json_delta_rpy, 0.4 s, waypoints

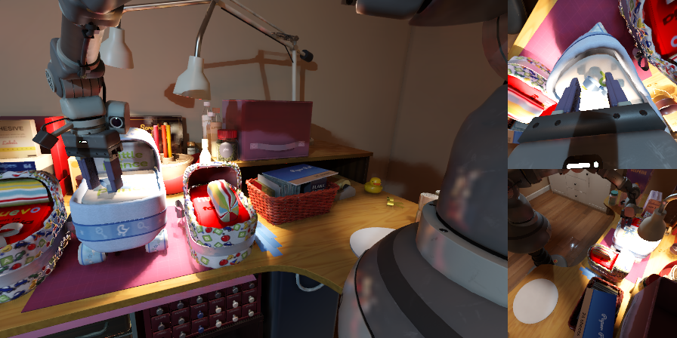R 690 -121 188, 5 -17 -98, 96 27 0, 47. Camera 179 246 373, 36 -90 -26, -92 -38 2

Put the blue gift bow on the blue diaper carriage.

{"arm": {"position": {"x": -5.0, "y": 19.1, "z": 51.4}}}
